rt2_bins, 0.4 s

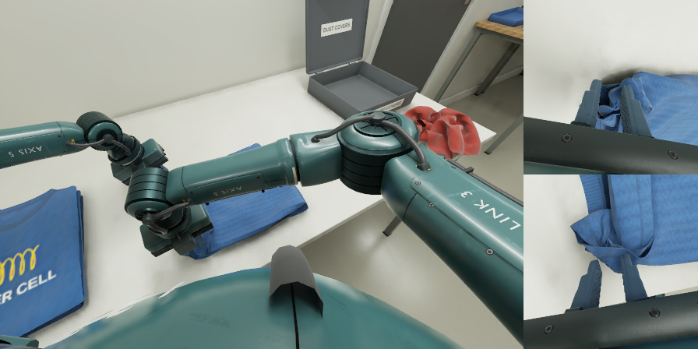R 304 176 850, 9 -2 -100, 57 -82 7, 24. L 475 306 844, 22 -22 -95, 54 -78 31, 24. Base. Head 6 49. Camera 107 8 1322, 66 7 -75, 10 -99 0

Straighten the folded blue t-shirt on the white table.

0 127 130 144 148 141 128 199 124 132 142 150 142 129 199 128 128 128 128 128
